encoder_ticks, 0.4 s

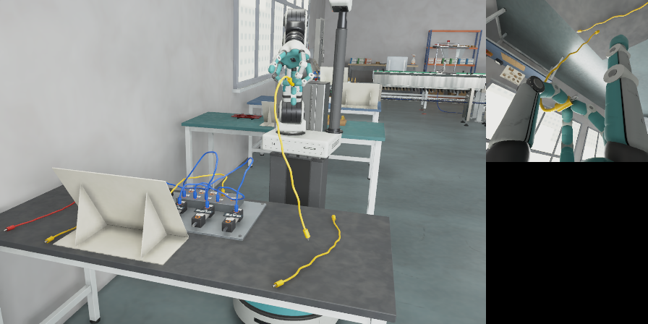R joints -19 20 65 -1 55 -67, 742 235 1371, 61 20 -76, -2 97 23, 11, tips 0 -13 131, 98 -32 142, 8 12 131, -7 11 132, -90 -29 145. Torso joints 704. Base. Camera 1932 648 1499, -86 -42 -29, -44 90 1
1830,2275,2787,2037,2671,1282,11,0,-13,131,98,-32,142,8,12,131,-7,11,132,-90,-29,145,704,0,0,2048

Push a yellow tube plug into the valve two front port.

1860,2259,2801,2035,2651,1147,0,0,0,121,100,-32,141,3,-2,121,-3,-2,122,-90,-29,145,704,0,0,2048
